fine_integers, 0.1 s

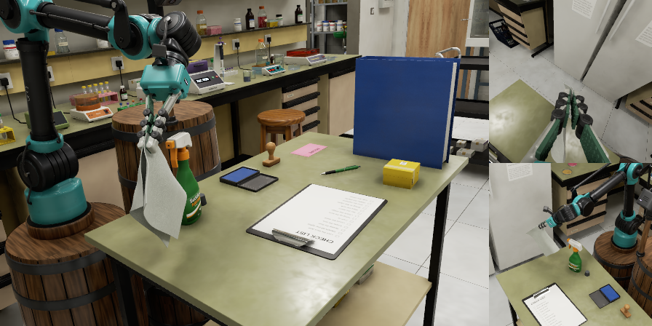R 274 590 275, 67 33 -67, 44 -90 0, 3. Camera 696 1206 494, -69 -63 -35, -66 75 -6
27373,59027,27474,-26370,-6170,-11779,291

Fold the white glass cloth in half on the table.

27374,59017,27478,-26369,-6176,-11776,500
